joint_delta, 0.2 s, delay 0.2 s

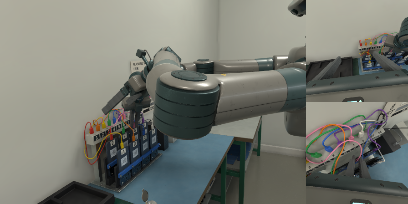R joints 92 -11 -97 48 -111 88 -84, 789 72 221, 36 -28 -89, -60 -80 1, 14. L joints 92 64 -79 128 -129 76 -114, 668 326 386, 80 -1 -60, 0 -100 0, 128. Torso joints 704. Base. Camera 151 959 566, 49 -84 -21, -87 -49 -5

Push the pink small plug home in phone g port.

R501500500502498499503516 L499500500500499500500500 B500500500
